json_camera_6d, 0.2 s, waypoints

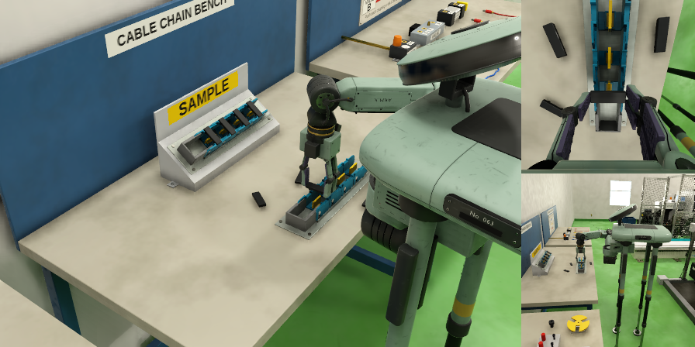R 141 24 1487, 0 83 56, 82 32 -48, 57. Base. Camera 930, 0 -83 -56
{"arm": {"position": [0.141, 0.024, 1.487], "rotation": [0.575, -0.459, 0.677, 0.818, 0.321, -0.477], "gripper": 0.057}, "base": [0.000, 0.000, 0.000]}

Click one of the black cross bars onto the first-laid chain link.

{"arm": {"position": [0.141, 0.030, 1.487], "rotation": [0.584, -0.453, 0.673, 0.811, 0.324, -0.487], "gripper": 0.045}, "base": [0.000, 0.000, 0.000]}
